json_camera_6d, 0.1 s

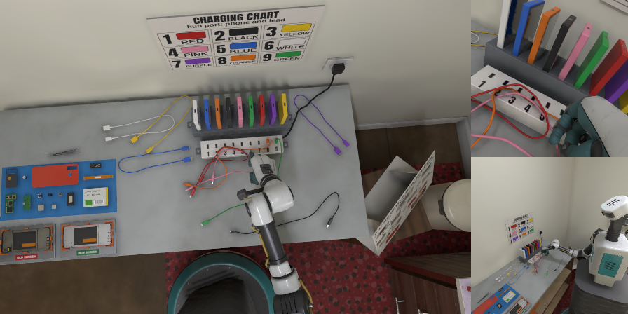R 51 44 1214, -25 16 96, -10 -99 14, 7, tips 17 31 106, 18 63 108, 6 44 74, -10 40 66, -22 39 59. Base. Camera 2091, -1 -17 -99
{"arm": {"position": [0.051, 0.044, 1.214], "rotation": [-0.964, 0.060, -0.261, -0.098, -0.986, 0.137], "gripper": 0.007, "thumb": [0.017, 0.031, 0.106], "index": [0.018, 0.063, 0.108], "middle": [0.006, 0.044, 0.074], "ring": [-0.010, 0.040, 0.066], "little": [-0.022, 0.039, 0.059]}, "base": [0.000, 0.000, 0.000]}

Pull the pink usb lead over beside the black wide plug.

{"arm": {"position": [0.046, 0.048, 1.220], "rotation": [-0.967, -0.003, -0.255, -0.033, -0.990, 0.138], "gripper": 0.007, "thumb": [0.017, 0.031, 0.107], "index": [0.018, 0.063, 0.108], "middle": [0.006, 0.044, 0.074], "ring": [-0.010, 0.040, 0.065], "little": [-0.021, 0.039, 0.059]}, "base": [0.000, 0.000, 0.000]}
